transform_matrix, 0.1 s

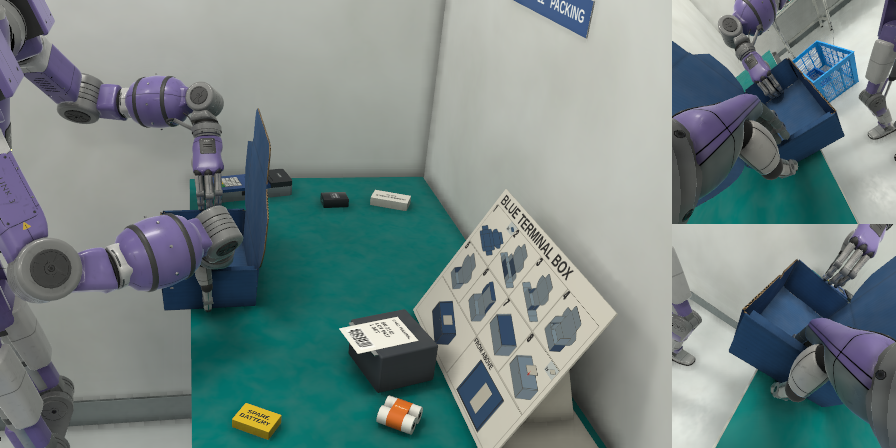R 384 -92 840, 0 -1 -100, 0 100 -1, 31, tips 15 24 124, 21 70 126, 4 70 125, -12 70 122. L 389 186 919, 1 -2 -100, -2 100 -2, 34, tips 15 -22 124, 21 -71 126, 4 -71 125, -13 -72 122. Base. Camera 337 -1369 1646, 20 87 -45, 98 -19 6
right matrix: -1.000 -0.002 -0.001 0.384 -0.002 1.000 -0.011 -0.092 0.001 -0.011 -1.000 0.840; gripper: 0.031; thumb: 0.015 0.024 0.124; index: 0.021 0.070 0.126; middle: 0.004 0.070 0.125; ring: -0.012 0.070 0.122
left matrix: -1.000 -0.023 0.011 0.389 -0.023 1.000 -0.018 0.186 -0.010 -0.018 -1.000 0.919; gripper: 0.034; thumb: 0.015 -0.022 0.124; index: 0.021 -0.071 0.126; middle: 0.004 -0.071 0.125; ring: -0.013 -0.072 0.122
base: 0.000 0.000 0.000

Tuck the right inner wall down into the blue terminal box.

right matrix: -1.000 -0.002 -0.002 0.383 -0.002 1.000 -0.012 -0.093 0.002 -0.012 -1.000 0.841; gripper: 0.027; thumb: 0.015 0.030 0.124; index: 0.020 0.069 0.126; middle: 0.004 0.071 0.126; ring: -0.012 0.065 0.122
left matrix: -1.000 -0.023 0.010 0.389 -0.023 1.000 -0.016 0.186 -0.010 -0.017 -1.000 0.918; middle: 0.004 -0.072 0.126
